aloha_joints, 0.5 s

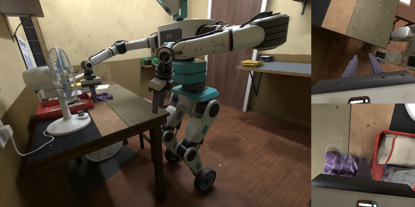R joints 84 42 -105 60 96 -71 -72, 570 -363 765, 0 0 -100, 100 0 0, 0. L joints 90 68 -100 120 98 -67 -14, 380 210 853, -1 -34 -94, -89 -43 16, 44. Torso joints 323. Base. Camera 707 748 1134, -47 -80 -38, -85 53 -6
[1.566, 1.179, -1.738, 2.088, 1.717, -1.164, -0.240, 0.35, 1.472, 0.726, -1.840, 1.046, 1.681, -1.245, -1.261, 0.00, 0.323, 0.000, 0.000, 0.000]

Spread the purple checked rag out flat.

[1.566, 1.176, -1.738, 2.086, 1.718, -1.165, -0.239, 0.35, 1.459, 0.720, -1.839, 1.035, 1.678, -1.235, -1.265, 0.01, 0.322, 0.000, 0.000, 0.000]
